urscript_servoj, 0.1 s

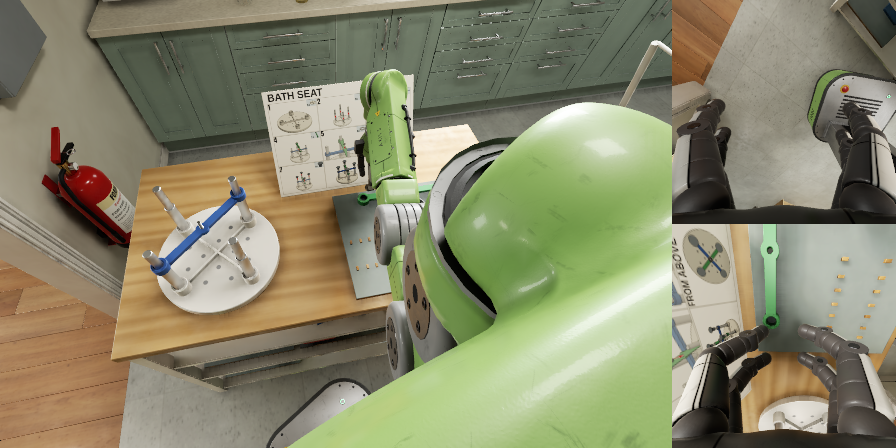R joints 37 0 69 35 132 132 -60, 456 -481 976, -1 1 -100, -90 43 2, 32, tips 19 -24 147, 18 24 147, -18 24 146, -18 -24 146. L joints 71 -20 21 82 31 -100 58, 174 460 736, 0 0 -100, 14 -99 0, 126, tips 18 74 147, 18 -74 147, -18 -74 147, -18 74 147. Torso joints 800. Base. Head -40 57. Camera 85 -45 1633, 41 -35 -84, -64 -76 0
servoj([0.6495, -0.0031, 1.2086, 0.6027, 2.3001, 2.3055, -1.0487]) # right
rq_move(191) # right
set_thumb([0.019, -0.024, 0.147]) # right
set_index([0.018, 0.024, 0.147]) # right
set_middle([-0.018, 0.024, 0.146]) # right
set_ring([-0.018, -0.024, 0.146]) # right
servoj([1.2307, -0.3536, 0.3663, 1.4343, 0.5336, -1.7387, 1.0110]) # left
rq_move(0) # left
set_thumb([0.018, 0.074, 0.147]) # left
set_index([0.018, -0.074, 0.147]) # left
set_middle([-0.018, -0.074, 0.147]) # left
set_ring([-0.018, 0.074, 0.147]) # left
set_torso([0.800])
set_base([0.000, 0.000, 0.0000])
set_head([-0.6998, 1.0007])

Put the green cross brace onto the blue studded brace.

servoj([0.7617, 0.1199, 1.0525, 0.5762, 2.3796, 2.1792, -1.0458]) # right
set_thumb([0.019, -0.024, 0.146]) # right
set_index([0.018, 0.024, 0.146]) # right
servoj([1.2299, -0.3537, 0.3662, 1.4343, 0.5326, -1.7385, 1.0116]) # left
set_base([0.000, 0.000, 0.0002])
